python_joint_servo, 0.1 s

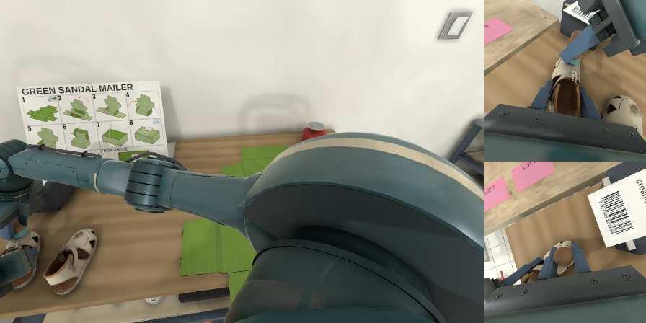R joints 68 5 -46 37 54 -71 -9, 692 -78 54, 31 31 -90, 51 -85 -12, 27. L joints 82 11 -110 75 -146 36 -107, 629 -44 29, 68 -36 -64, -47 -88 -1, 47. Torso joints 355. Base. Head -60 38. Camera 72 -75 496, 40 -68 -61, -86 -50 0
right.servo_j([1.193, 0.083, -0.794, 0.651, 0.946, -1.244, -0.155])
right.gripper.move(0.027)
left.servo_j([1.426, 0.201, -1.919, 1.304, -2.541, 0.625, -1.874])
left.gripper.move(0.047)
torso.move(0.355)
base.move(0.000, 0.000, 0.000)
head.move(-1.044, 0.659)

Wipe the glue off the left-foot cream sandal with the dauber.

right.servo_j([1.165, 0.104, -0.799, 0.729, 0.939, -1.270, -0.113])
right.gripper.move(0.000)
left.servo_j([1.425, 0.197, -1.923, 1.297, -2.532, 0.622, -1.880])
left.gripper.move(0.037)
head.move(-1.043, 0.659)
